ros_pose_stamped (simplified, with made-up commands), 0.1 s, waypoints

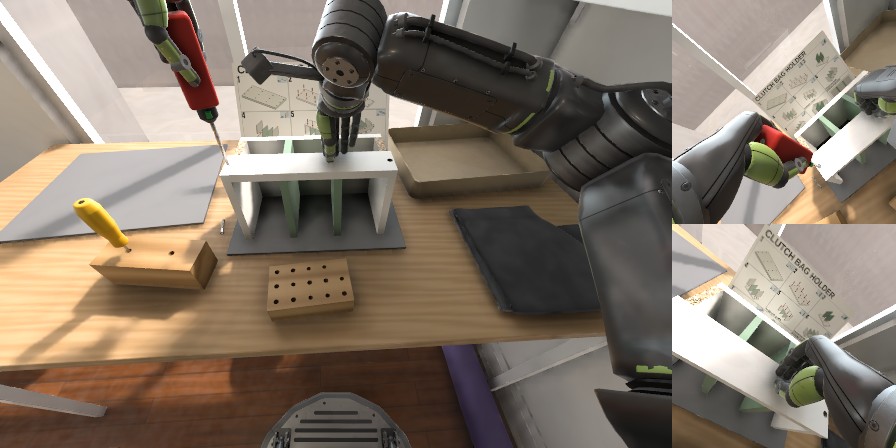R 511 13 203, 2 1 -100, 100 7 2, 3, tips 16 39 122, 21 56 124, 5 58 124, -13 62 121, -28 64 109. L 494 209 346, 1 -4 -100, -99 14 -1, 29, tips 33 -25 123, 16 -74 125, 3 -66 124, -12 -59 120, -27 -66 109. Base. Head 0 47. Camera 98 2 455, 68 0 -73, 0 -100 0
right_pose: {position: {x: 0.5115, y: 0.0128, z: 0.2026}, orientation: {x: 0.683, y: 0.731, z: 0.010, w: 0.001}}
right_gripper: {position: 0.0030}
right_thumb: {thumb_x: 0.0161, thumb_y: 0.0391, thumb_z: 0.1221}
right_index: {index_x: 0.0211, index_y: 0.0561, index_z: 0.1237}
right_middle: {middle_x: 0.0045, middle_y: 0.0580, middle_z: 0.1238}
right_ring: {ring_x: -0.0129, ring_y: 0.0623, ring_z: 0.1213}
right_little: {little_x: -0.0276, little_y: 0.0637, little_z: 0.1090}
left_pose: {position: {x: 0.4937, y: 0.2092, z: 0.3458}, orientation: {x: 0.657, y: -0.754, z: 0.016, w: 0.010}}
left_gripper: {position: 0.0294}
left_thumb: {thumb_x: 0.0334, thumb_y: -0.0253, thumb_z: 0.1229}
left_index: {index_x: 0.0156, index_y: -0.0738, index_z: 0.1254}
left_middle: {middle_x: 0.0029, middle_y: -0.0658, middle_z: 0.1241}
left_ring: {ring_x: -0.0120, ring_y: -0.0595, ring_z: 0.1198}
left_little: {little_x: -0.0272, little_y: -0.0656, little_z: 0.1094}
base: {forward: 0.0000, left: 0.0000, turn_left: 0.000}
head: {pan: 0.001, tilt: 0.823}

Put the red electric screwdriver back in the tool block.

right_pose: {position: {x: 0.5108, y: 0.0116, z: 0.1873}, orientation: {x: 0.683, y: 0.730, z: -0.001, w: 0.000}}
right_gripper: {position: 0.0107}
right_thumb: {thumb_x: 0.0150, thumb_y: 0.0341, thumb_z: 0.1237}
right_index: {index_x: 0.0212, index_y: 0.0609, index_z: 0.1254}
right_middle: {middle_x: 0.0043, middle_y: 0.0600, middle_z: 0.1250}
right_ring: {ring_x: -0.0129, ring_y: 0.0622, ring_z: 0.1214}
right_little: {little_x: -0.0275, little_y: 0.0644, little_z: 0.1091}
left_pose: {position: {x: 0.4965, y: 0.2048, z: 0.3524}, orientation: {x: 0.691, y: -0.723, z: 0.011, w: 0.008}}
left_gripper: {position: 0.0187}
left_thumb: {thumb_x: 0.0095, thumb_y: -0.0621, thumb_z: 0.1073}
left_index: {index_x: 0.0209, index_y: -0.0462, index_z: 0.1177}
left_middle: {middle_x: 0.0050, middle_y: -0.0578, middle_z: 0.1211}
left_ring: {ring_x: -0.0120, ring_y: -0.0610, ring_z: 0.1209}
left_little: {little_x: -0.0271, little_y: -0.0655, little_z: 0.1094}
base: {forward: 0.0000, left: -0.0007, turn_left: 0.000}
head: {pan: -0.001, tilt: 0.822}
